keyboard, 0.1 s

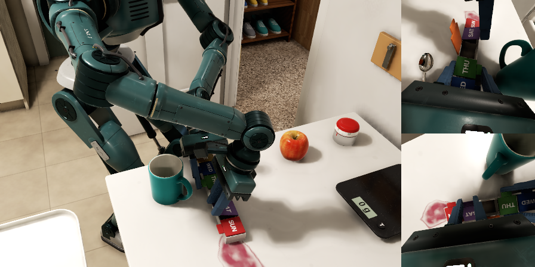R 38 645 535, -35 93 -9, -27 -1 96, 23. L 34 677 633, 20 61 -77, -97 1 -25, 55. Camera 696, 1 64 77, 100 -1 0

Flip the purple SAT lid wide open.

R> d6 r7 w2 x11 L> x13
